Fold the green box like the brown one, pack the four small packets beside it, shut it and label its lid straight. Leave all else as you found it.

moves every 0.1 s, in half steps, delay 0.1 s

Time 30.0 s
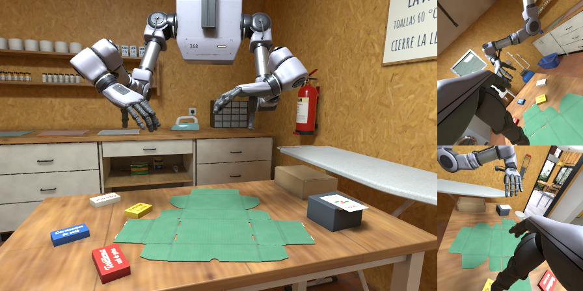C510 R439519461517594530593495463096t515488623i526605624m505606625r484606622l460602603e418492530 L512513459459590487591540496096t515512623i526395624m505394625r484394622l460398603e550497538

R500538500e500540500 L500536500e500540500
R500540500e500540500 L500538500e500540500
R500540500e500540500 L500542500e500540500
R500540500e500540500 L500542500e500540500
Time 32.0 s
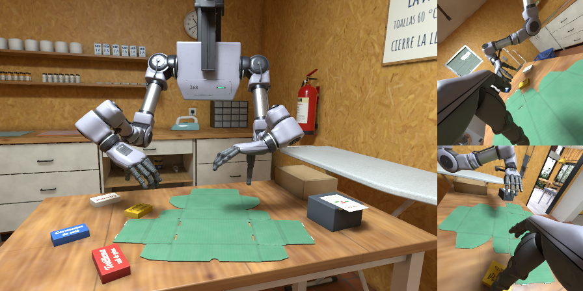C510 R439563461517594530593495463096t515488623i526605624m505606625r484606622l460602603e418536530 L512557459459590487591540496096t515512623i526395624m505394625r484394622l460398603e550542538

R500532500e498540499 L500532500e500540497
R500524500e497534498 L500524500e501534496
R500514500e498520499 L500514500e500522497
R500508500
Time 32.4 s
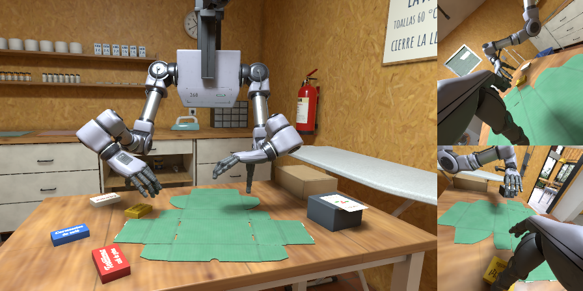C510 R439569461517594530593495463096t515488623i526605624m505606625r484606622l460602603e418544530 L512563459459590487591540495096t515512623i526395624m505394625r484394622l460398603e550550538

L500502500
hold
hold
L500502500
Rt500501500i500499500m500499500r500499500l500499500
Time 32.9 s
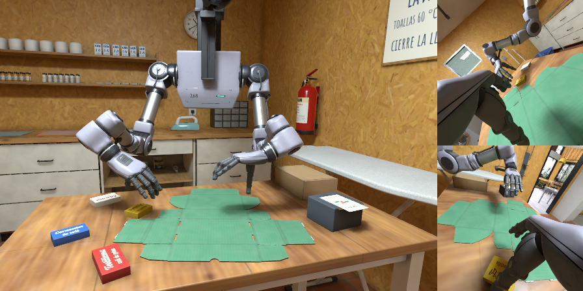C510 R439570461517594530593495463096t515488623i526605624m505606625r484606622l460602603e417545530 L512563459459590487591540496096t515512623i526395624m505394625r484394622l460398603e550551538

R498504499t500504501i500496501m500495500r500496500l501497502
R496508499t500507501i499493501m500492500r501492500l501495503
R493512500t500509501i499491501m500490500r501490500l502493504
R493512500500502500500t500511500i499490500m500490500r501490500l502493503
R494512501t500505500i500496500m500495500r500495500l501496502
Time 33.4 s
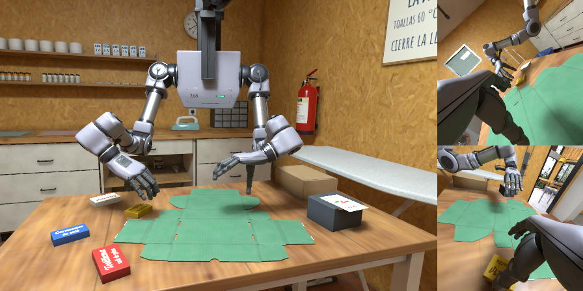C510 R438571461517594530593495463088t515495624i525598626m505598625r485598622l461597606e417545530 L512563459459590487591540496096t515512623i526395624m505394625r484394622l460398603e550551538

R494512501t500505500i500497500m500495500r500495500
R494512501t500504500m500499500l501497501
R494510501500502497500t500512500i500495500m500497500
R493510500t500501500i500499500l500499500
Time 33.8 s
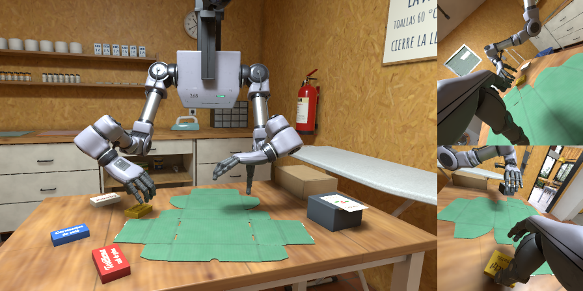C510 R437573461517594530593495463074t515503624i525592626m505592625r485591622l462592608e416545531 L512563459459590487591540496096t515512623i526395624m505394625r484394622l460398603e550551538

R492512501i500499500l500499500
Rl500499501
Rl501498501
hold
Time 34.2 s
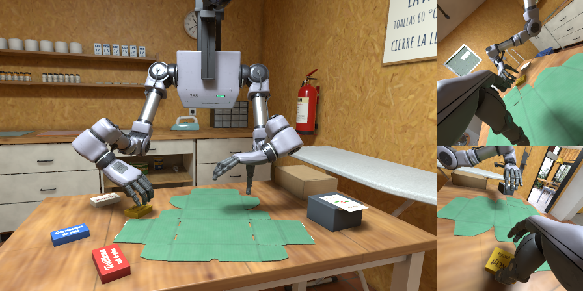C510 R436575461518594530592494462070t515505624i524590626m505590625r485590622l463590609e415546531 L512564459459590487591540496096t515512623i526395624m505394625r484394622l460398603e550551538

Rl500501500
R500502500t500501500m500499500r500499500l500498500
R500522500t500505500i500497500m500495500r500496500l501495500
R500546500500498500500r500495500l501494500
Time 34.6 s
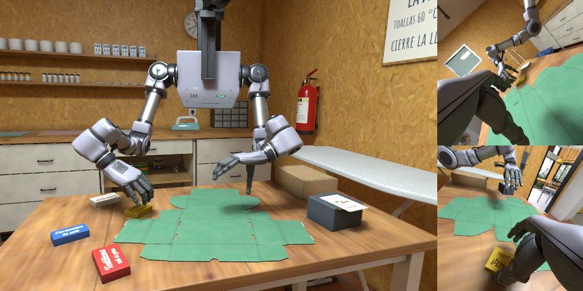C510 R436576461518594530592494462070t515505624i524590626m505589625r485590622l463587609e415546531 L512564459459590487591540496096t515512623i526395624m505394625r484394622l460398603e550551538

R500552500t500505500i500497500m500495500r500495500l501495500
R501546498499498502500t500505500i500496500m500495500r500495500l501495500
R501528498m500495500r500495500l501495500
Rt500504500i500496500m500495500r500495500l501495500
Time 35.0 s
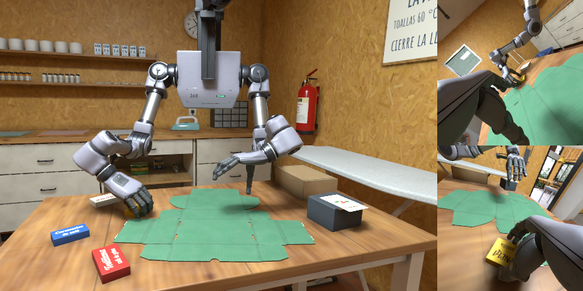C510 R436586461518594530593494463058t515511624i524585626m505583625r486583622l465580609e417546532 L512564459459590487591540496096t515512623i526395624m505394625r484394622l460398603e550551538

R500502500500500500500t500499500i500496500m500495500r500495500l501495500
Ri500496500m500498500r500495500l501495500
Ri500496500m500501500r500495500l501495500
Ri500495500m500501500r500495500l501495500
Ri500495500r500495500l501495500
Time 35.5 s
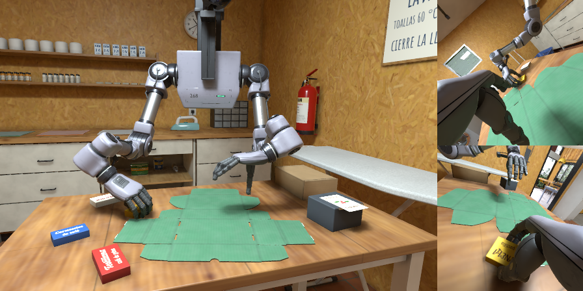C510 R436587461518594530593494463055t515510624i523580626m505580625r486578622l467572609e417546531 L512564458459590487591540496096t515512623i526395624m505394625r484394622l460398603e550551538

Rt500503500i500499500m500499500r500496500l499503500
Rt500508500i500499500m500498500r500498500
Rt500513499i500497499m500497499
Rt500514499i500495499m500497499
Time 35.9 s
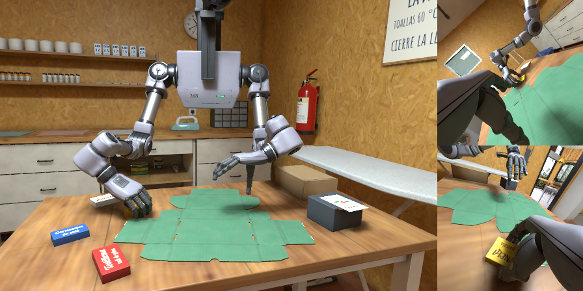C510 R436587461518594530593494463053t515511624i523578626m505579625r487576622l466574609e417546531 L512564459459590487591540496096t515512623i526395624m505394625r484394622l460398603e550551538

Rt500514499i499492499m500496499
R499500502l500498500
R496480499
R490454497500504500500t501513499
R461440489500512500500
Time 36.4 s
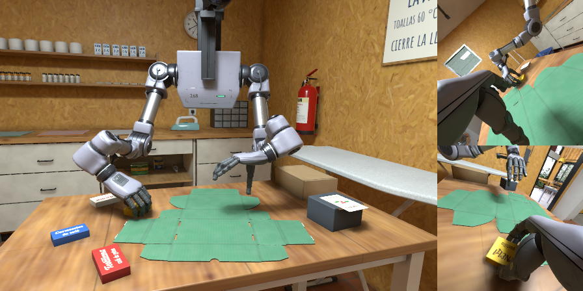C510 R435584461518594530593494463051t515512625i523578626m505578625r487577622l467573609e416546532 L512564459459590487591540496096t515512623i526395624m505394625r484394622l460398603e550551538

R430444481500518500500
R407462475500524500500
R395486471501528498500
R391498470501530498500
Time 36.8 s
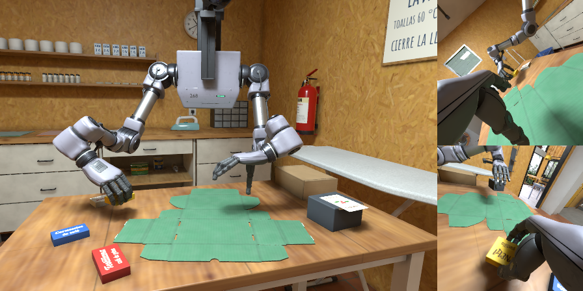C510 R420574456522594527586494449051t515512625i523578626m505578625r487577622l467572609e404542532 L512563459459590487591541496096t515512623i526395624m505394625r484394622l460398603e550551538

R388500471500530500500
R388502471499530502500
R395504471499528502500
R409516476500524500500
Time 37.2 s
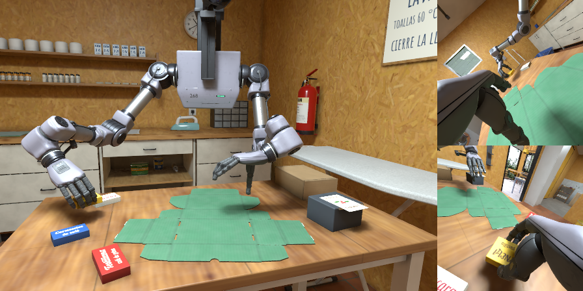C510 R396574450528594522573494432051t515512625i523578626m505578625r487577622l467572609e390534530 L512564459459590487591541496096t515512623i526395624m505394625r484394622l460398603e550551538

R425532481500520500500
R451544486499514502500
R470546491500508503500
R486540495500504503500
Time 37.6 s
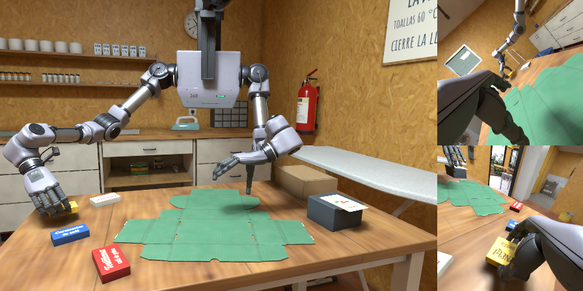C510 R382581446531593518563494422051t515512625i523578626m505578625r487577622l467572609e386527526 L512564459459590487591540496096t515512623i526395624m505394625r484394622l460398603e550551538

R497528498
R500518500
hold
hold
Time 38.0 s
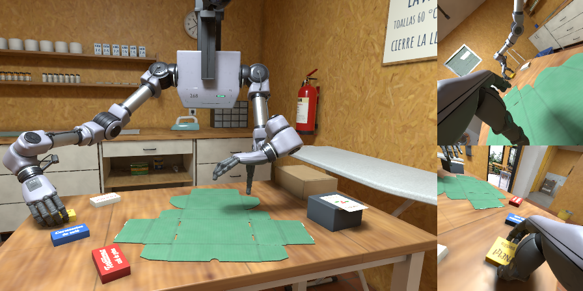C510 R381587445530594517562495422051t515512625i523578626m505578625r487576622l467572609e388526522 L512564459459590487591540496096t515512623i526395624m505394625r484394622l460398603e550551538

hold
Rt501508499i500496499m500498500r500499500
Rt500501500i500499500m500499500r500499500
Rt500499500i500501500m500501500r500501500l500501500
hold
Rt500499500i500501500m500502500r500502500l500502500
Ri500501500m500502500r500502500
R502502501t500496500i500504500m500504500r499506500l499504500
Rt500495500i501507500m500507500r499510500l499507500
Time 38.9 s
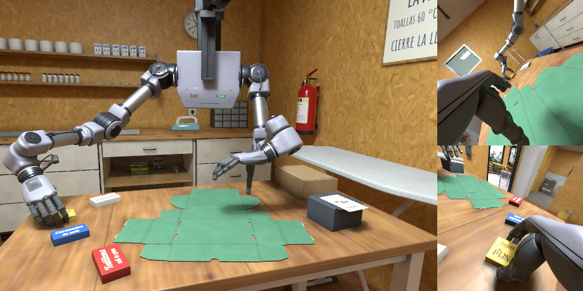C510 R381587445530594517562495422056t515509625i523580626m505580625r487577621l466574609e388526522 L512564459459590487591540496096t515512623i526395624m505394625r484394622l460398603e550551538

Rt500497500r499512500l498511500
Rt499500500r499511500
Rt500501500
Rt500501500l500502500
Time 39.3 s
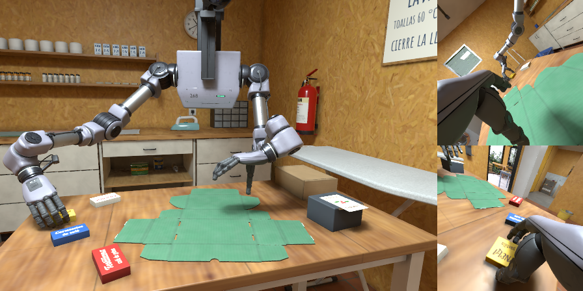C510 R381587445530594517562495422065t515506625i524586626m505586625r485590621l464586609e388526522 L512564459459590487591540496096t515512623i526395624m505394625r484394622l460398603e550551538

Rt500501500
Rr500500501
R500490500r500499500
R500464500r500498500
R504438501r500497500
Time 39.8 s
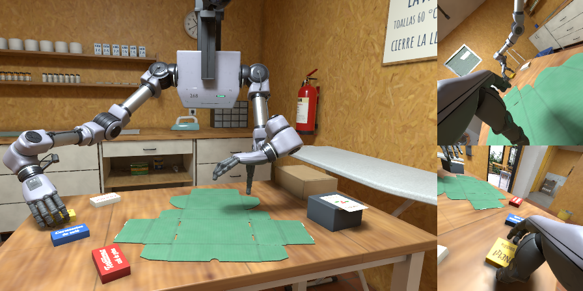C510 R381585445530594517562495422064t515507625i524586626m505586625r485590622l464587609e387526523 L512564459459590487591540496096t515512623i526395624m505394625r484394622l460398603e550551538

R516420502497496498500r500497500
R545426506492488497500
R585458512485480497500
R619486517479472495500r500499500
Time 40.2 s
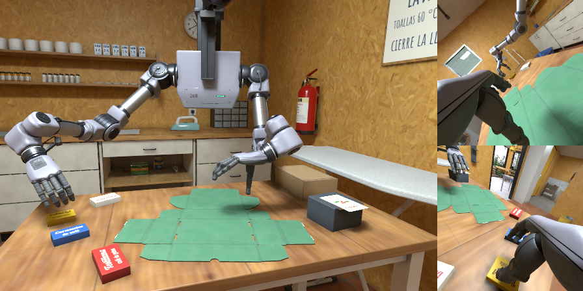C510 R387570446529594515567491426064t515507625i524586626m505586625r486587622l464587609e384528529 L512564458459590487591541496096t515512623i526395624m505394625r484394622l460398603e550551538

R629498519479470492500
R626496517477470494500
R627494515477470494500
R627496515479470495500
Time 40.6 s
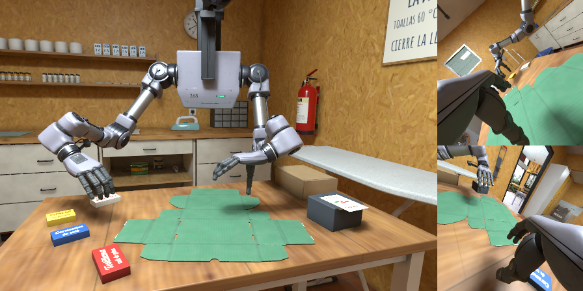C510 R415569450530595506581477445064t515507625i524586626m505586625r486587622l464587609e391538536 L512564459459590487591540496096t515512623i526395624m505394625r484394622l460398603e550551538

R626496517479470495500
R626496517479470495500
R624496516477470494500
R626496517477468494500
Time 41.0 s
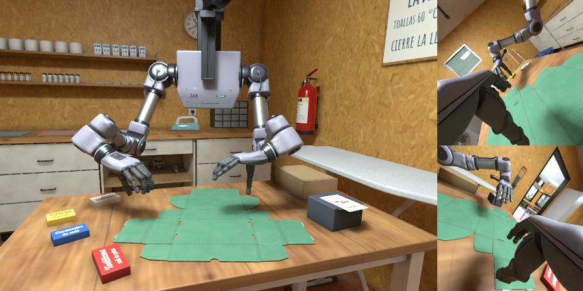C510 R442568453534594497589467469064t515507625i524586626m505586625r486587622l464587609e408547537 L512564459459590487591540496096t515512623i526395624m505394625r484394622l460398603e550551538

R626494517479468495500
R627494515479470495500
R627494515477470494500
R605496515481474496500
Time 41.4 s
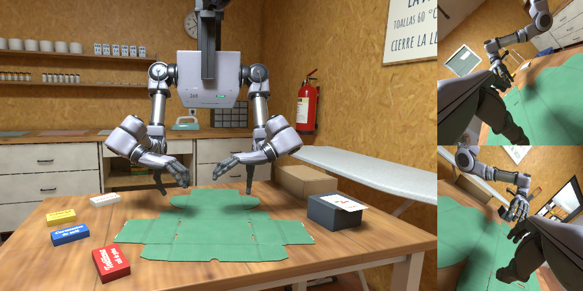C510 R470566456539592490592461496064t515507625i524586626m505586625r486587622l464587609e432550536 L512564459459590487591540496096t515512623i526395624m505394625r484394622l460398603e550551538

R556498508
hold
R496500499
hold
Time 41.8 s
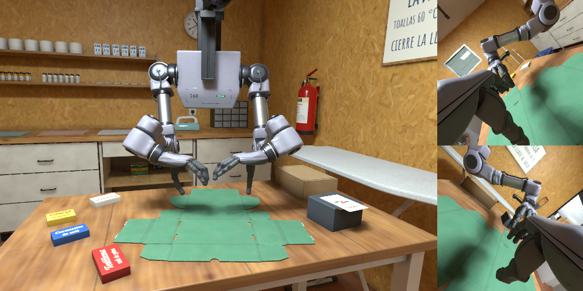C510 R481566458541591488591460507064t515507625i524586626m505586625r486587622l464587609e446549536 L512564459459590487591540496096t515512623i526395624m505394625r484394622l460398603e550551538

hold
hold
Lm500504500
Lm500524497r501516501l501505502
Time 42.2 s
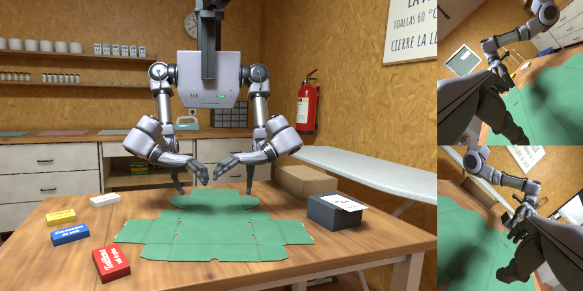C510 R481566458541590488591460507064t515507625i524586626m505586625r486587622l464587609e445549536 L512564459459590487591540496096t515512623i526395624m505394625r484394622l460398603e550551538

Lm500550480r504544492l506528506
Li500501500m500555456r505562465l512557490
Lm500534457r503547448l511557461
Lm500512474r501521458l506532454
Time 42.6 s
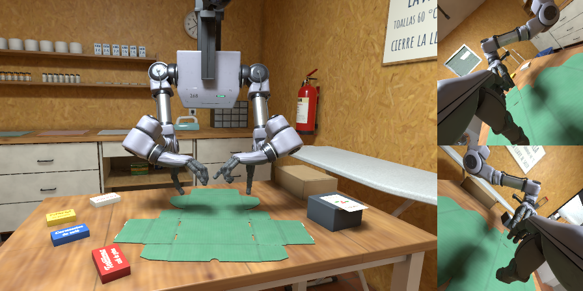C510 R481566458541590488591460507064t515507625i524586626m505586625r486587622l464587609e445549536 L512564459459590487591540496074t515512623i526396625m505451594r489451601l470444603e550551538

Lm500503492l501506470
Lm500501495r500500492l499499489
L500502500t500499500i500504501l500500495
L501518498t500496501i499509501
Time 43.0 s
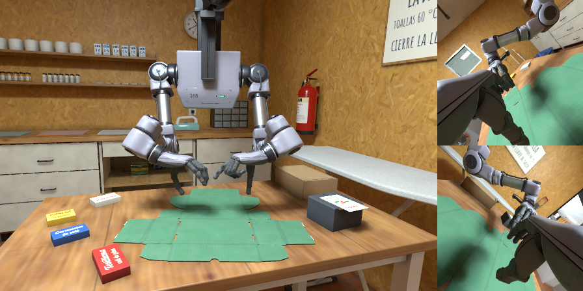C510 R481566458541590488591460507064t515507625i524586626m505586625r486587622l464587609e445549536 L512564459459590487591540496071t515512623i526396624m505456576r489460568l473462562e550551538

L503538500t500493501i499511501
L504548501t500491501i499511500
L504552501t500489501i499510495
L506554499t500489497i499511490
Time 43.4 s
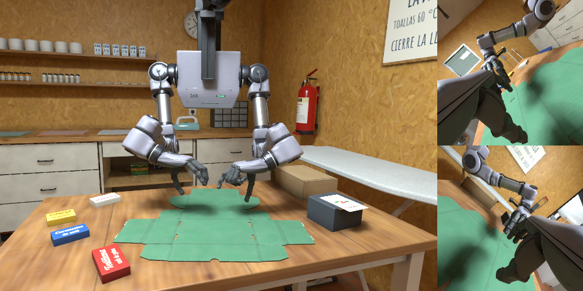C510 R481566458541590488591460507064t515507625i524586626m505586625r486587622l464587609e445549536 L513572458459590487591541496056t515503624i524409625m505456575r489460566l473462559e550551539

L506550499t500489492i499510486
L503534500t500489487i499509489
Lt500490487i500503494
L500500500t500490491i500504498
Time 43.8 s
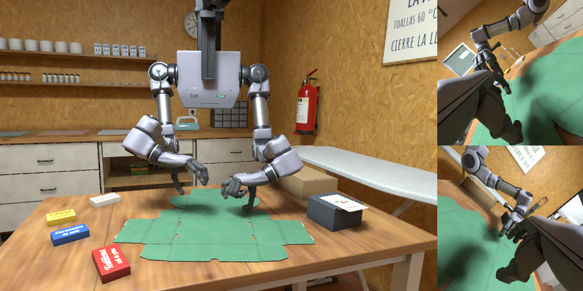C510 R481566458541590488591460507064t515507625i524586626m505586625r486587622l464587609e445549536 L514581458459590487591541496033t515488615i524423611m505456575r489460566l473462559e550552540

Lt500496496i500503500
Lt500497499i500503500
Lt500496499m500500499
Rt500499500i500502500m500497499 Lt500494499i500503499m500500497r500500498l500500498
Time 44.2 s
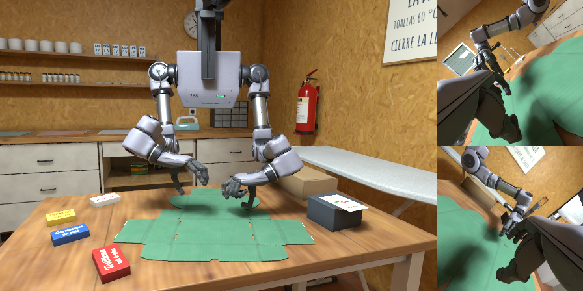C510 R481566458541590488591460507064t515507625i524586626m505586625r486587622l464587609e445549536 L514580458459590487591540496025t515482609i523427610m505456575r489460566l473462559e550552540

Rt500494500i501507501m500480492r501490499l501495501 Lt501494499i500504498r500500497
Rt500487500i501512501m500464475r503468485l505475498 Lm500500497r500500497l500500497
Rt500483499i501514500m500464460r503456461l509454479 Lt500498500i500502499m500500497r500500497
Rt500487498i501510498m500478460r502468453l508459458 Li500502500m500500497r500500497l500500498
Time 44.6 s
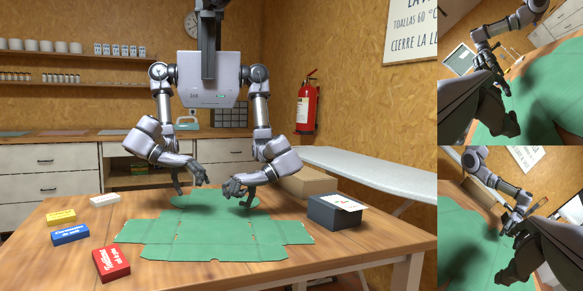C510 R481566458541590488591460507064t515498625i525597627m505557608r488563613l467569610e445549536 L514580458459590487591540496017t516475607i523430608m505456571r489460563l473462557e550552540

Rr501486465l504478457 Lm500500497r500500497l500500498
Rm500499490 Lm500500497r500500497l500500498
Rm500500497r500499493l500501489 Lm500500497r500499497l500499498
Rr500500495l500501495 Lm500500497l500499498
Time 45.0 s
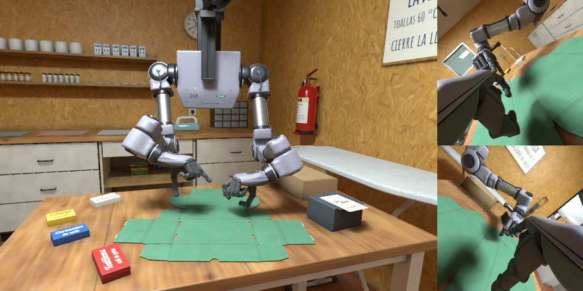C510 R481566458541590488591460507070t515488623i526602626m505544575r489539569l473537563e445549536 L514580458459590487591540496016t516475608i523432608m505456567r489460559l473462554e550552540

Lt500505501i501496502m500500506r500501506l500501505
R500502500t500507501i500499500 Lt500506501i501495502m500500506r500501506l500501505
R500514500t500511501i499496500 L500502500m500500506r500501506l500501505
R500524500t500513501i499493500 L500506500t500502500i500498500m500500504r500499503
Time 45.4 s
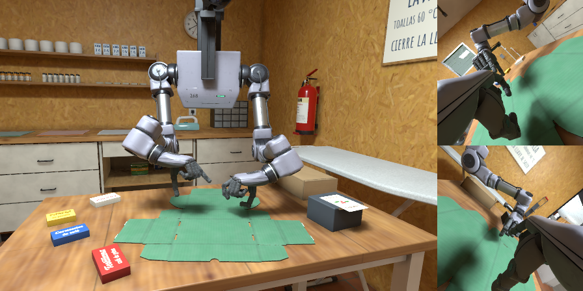C510 R481566458541590488591460507065t515492624i525600626m505543575r489540566l473538560e445549536 L514580458459590487591540496022t516479608i523428610m505456571r489461564l473463558e550552540

R500528500t500511497i499494499 L500508500l500500501
R500528500t501511492 L500506500
R499528502t501511488i500495497 L500504500
R500528500t500510487i499493493 L500506500
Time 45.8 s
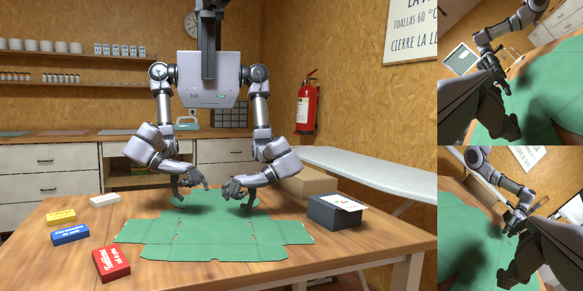C510 R481573458541590488591460507044t516508619i525591626m505543575r489540566l473538560e445550537 L514582458459590487591540496024t516480608i523427610m505457574r489460566l473463559e550552540

R500530500t500510492i500490489 L500506500
R500528500t500504496i500490486 L500506500
R500526500t500503499i499491491 L500506500
R499528502t500503499i500500501m500500499 L500508500
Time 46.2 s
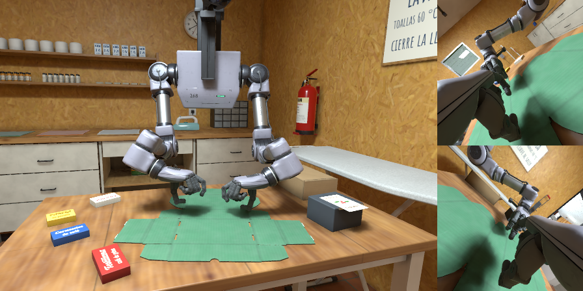C510 R481579458541590488591459507028t516518609i524578612m505543575r489540566l473538560e444550538 L514583458459590487591540496024t516480608i523427610m505456575r489460566l473463559e550552540

R499530502t500506499i500499503m500500498r500501498l500500498 L500510500
R500532500t500501500i500498498m500500499r500501500l500500499 L500514500
R500534500i500498495m500500501r500500501 L500524500
R498532503i500499497m500500501l500500501 L496530505
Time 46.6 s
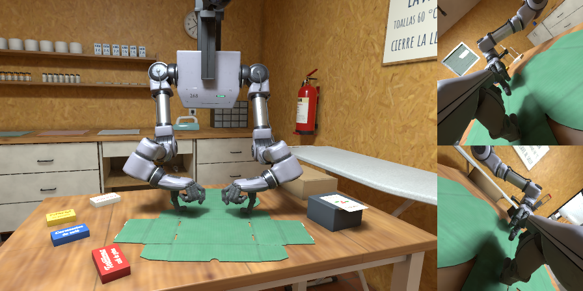C510 R481586458541590488591460507023t516522608i523575611m505543573r489540565l473538559e444550538 L514586458459590487591540496024t516480608i523427610m505456575r489460566l473463559e550552540

R486520519i500499499 L486520519
R475510538t500501499i500495499m500500499r500500499 L475512538500502500500
R467508553t501503499i499493498m500500497r500500497l500500498 L465510551
R463508557501502498500t502497501i500500501m500500501r500501500l500500501 L466508554
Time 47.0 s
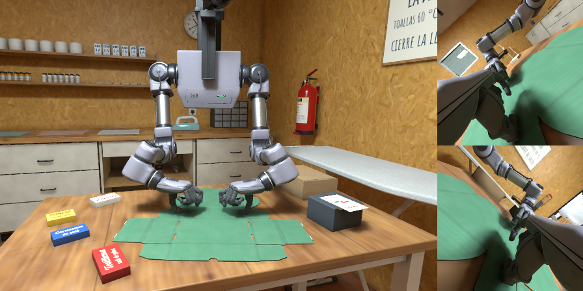C510 R478588462541590487591460507020t514523607i523572609m505543574r489540566l473538559e442552542 L511588462460591486592539494024t513480608i523427610m505456575r489460566l473463559e547553544

R469506554t502494502i500502501m500500501r500500501l500500501 L467508553503502502500t503500500
R467506553t503492502l500500501 L467508553t504500500
R467506553503502500500t504493501i500501500 L465508551
R469506549t504493501 L468508548t505499501
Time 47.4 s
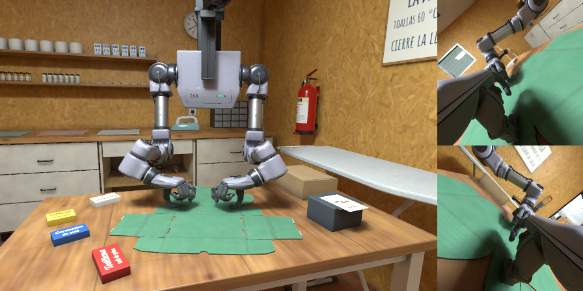C510 R471588472541590486591460506021t514522608i523573610m505543574r489540566l473538560e436556552 L504588472460591487592539494024t513480608i523427610m505456575r489460566l473463559e541556552

R481506533t504494501 L481508533
R488500516 L498502516t505499501
R480478508502502504500 L519480508502500497500t505500500
R460458511505502511500 L540460509505500489500
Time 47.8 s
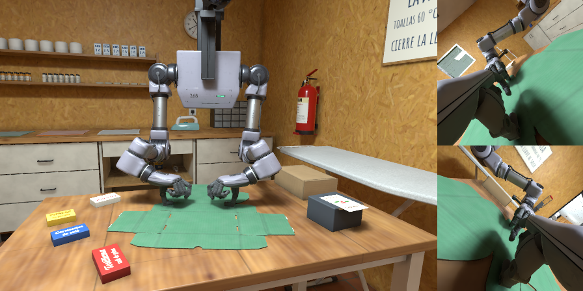C510 R467587477540591487592461505026t517518609i523573610m505543574r489540566l473538560e432557558 L502587476461591487592539494022t517479609i523427610m505456575r489460566l473463559e536556558

R436462510506502519500t499501500 L569464508507498480500t499501500
R421482507508504526500t498503499 L591480504506496475500t497501500
R411492510509504529500 L603490508507496470500
R419494510507502527500t499502499 L592494510507498473500
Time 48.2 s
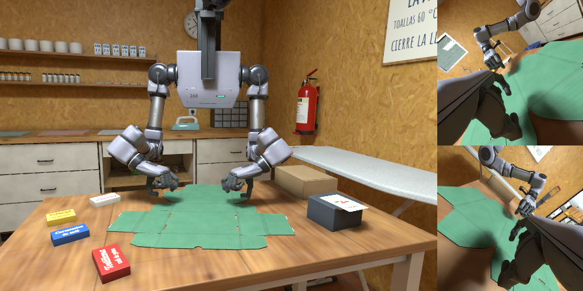C510 R452581479524597490597476501025t516518609i523573610m505543574r489540566l473538560e423556558 L518581478476597490597524497023t517480609i523427610m505456575r489460566l473463559e545557557

R449496505 L551496505505498484500
R483498500503500507500 L517498500
hold
R503500500500500500500
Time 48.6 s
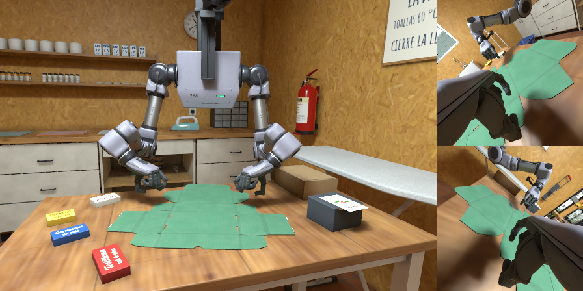C510 R442580480514599493599486500024t516519608i523573610m505543574r489540566l473538560e416555558 L528581480486599493599514498024t516480609i523427610m505456575r489460566l473463559e554556556

R510502497500500497500 L492502497500502503500
R545504486497498488500 L462504487498502513500
R582506473492498477500 L434506475495502524500
R598506467493498473500 L423506469493504527500
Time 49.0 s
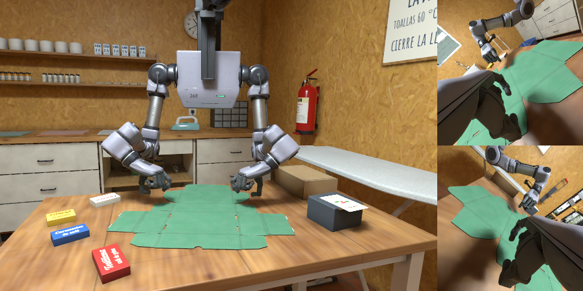C510 R449581478520598492598480501024t516519608i523573610m505543574r489540566l473538560e420555557 L523581478480598492598520497024t516480609i523427610m505456575r489460566l473463559e552556556

R595510470493498473500 L422510471493504527500
R580514474492498477500 L432514478495502524500
R559522483495498484500 L450522484497500518500
R534534490497498490500 L471534492497500510500
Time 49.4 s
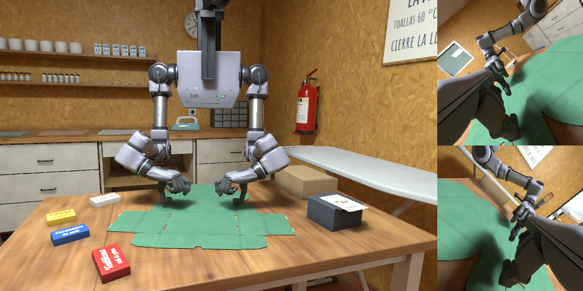C510 R469583472538592487593462504024t516519608i523573610m505543574r489540566l473538560e434556553 L507584472462592489592538494024t516480609i523427610m505456575r489460566l473463559e543556552

R510536497 L492536497
R500522500 L499522502
R496512505 L499514504t499500500
R494510515501500498500t499500501 L494512515
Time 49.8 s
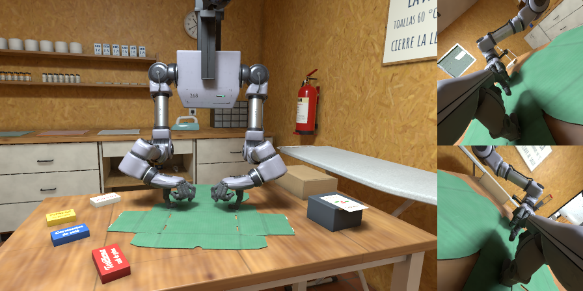C510 R471588471540591486592461505023t516520608i523573610m505543574r489540566l473538560e437555552 L505588471460591488592539494023t516480609i523427610m505456575r489460566l473463559e541555552

R489510529 L487512528t499501500
R485510538t501498501 L483510537
R483508540 L483510540t503500500
R489508529t504497501 L490508527t504500500
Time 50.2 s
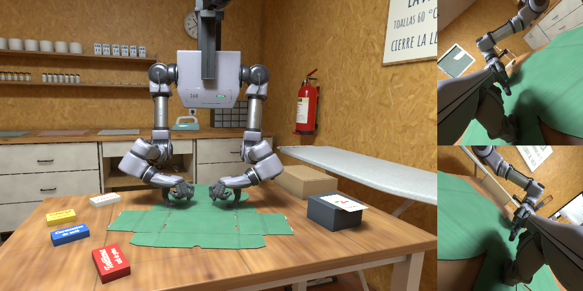C510 R469588475540591486592461506021t512522608i523573610m505543574r489540566l473538560e435556557 L502588475461591487592539493023t512480608i523427610m505456575r489460566l473463559e538556555

R492502514t504496501 L501502516t505500500
R479478509505502504500t505496501 L519480511504500498500t506500500
R459458512505502511500t504496501 L542458510504498491500
R436462510506502519500t501499500 L570462506504498481500t501501500
